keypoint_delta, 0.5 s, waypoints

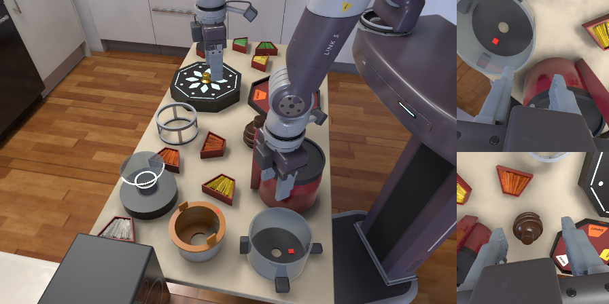R -36 434 702, 1 100 0, -21 0 98, 66. L 93 512 399, 0 100 0, -43 0 90, 44. Base. Camera 678, 0 72 69, 100 0 0

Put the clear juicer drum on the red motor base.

R419582524498501500498500500 L501528500497500499499500500 B500500500
